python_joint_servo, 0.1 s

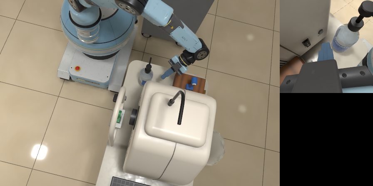R joints -53 42 30 101 -56 89 139, 457 520 134, 55 -54 -64, -57 -80 20, 0. Camera 997 399 1355, -32 2 -95, -23 97 9
arm.servo_j([-0.934, 0.729, 0.520, 1.758, -0.982, 1.551, 2.432])
arm.gripper.move(0.000)

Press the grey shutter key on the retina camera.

arm.servo_j([-0.932, 0.734, 0.521, 1.759, -0.982, 1.541, 2.437])
